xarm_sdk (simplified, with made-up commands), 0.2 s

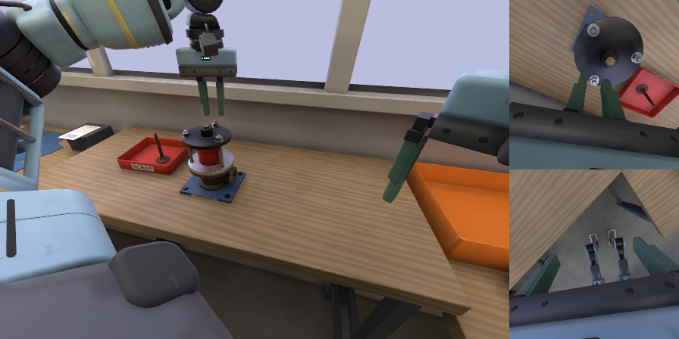R 432 17 207, 0 0 -100, 0 -100 0, 110. L 458 457 196, 0 0 -100, -72 69 0, 22. Camera 203 63 356, 57 58 -58, 71 -70 0
right.set_servo_cartesian([432.0, 17.3, 206.7, 180.0, 0.0, 0.0])
right.set_gripper_position(850)
left.set_servo_cartesian([458.5, 456.9, 196.1, 179.8, 0.1, -133.6])
left.set_gripper_position(170)

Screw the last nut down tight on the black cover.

right.set_servo_cartesian([431.8, 17.1, 206.8, 180.0, 0.0, 0.0])
left.set_servo_cartesian([438.7, 422.2, 204.2, 179.8, 0.1, -120.7])
